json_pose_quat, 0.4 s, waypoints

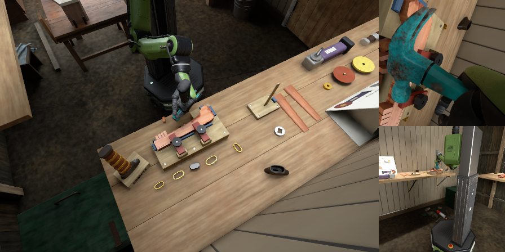R 597 -518 995, 7 -89 -46, 92 24 -31, 0, tips 11 48 119, 20 61 126, 7 41 66, -9 39 60. Base. Camera 876 -736 1623, -30 31 -90, 73 68 -1
{"arm": {"position": [0.597, -0.518, 0.995], "rotation": [0.314, 0.458, 0.720, -0.416], "gripper": 0.000, "thumb": [0.011, 0.048, 0.119], "index": [0.020, 0.061, 0.126], "middle": [0.007, 0.041, 0.066], "ring": [-0.009, 0.039, 0.060]}, "base": [0.000, 0.000, 0.000]}

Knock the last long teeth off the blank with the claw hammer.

{"arm": {"position": [0.597, -0.517, 0.995], "rotation": [0.313, 0.460, 0.722, -0.411], "thumb": [0.017, 0.073, 0.105], "index": [0.023, 0.034, 0.110], "middle": [0.006, 0.043, 0.066], "ring": [-0.010, 0.040, 0.060]}}
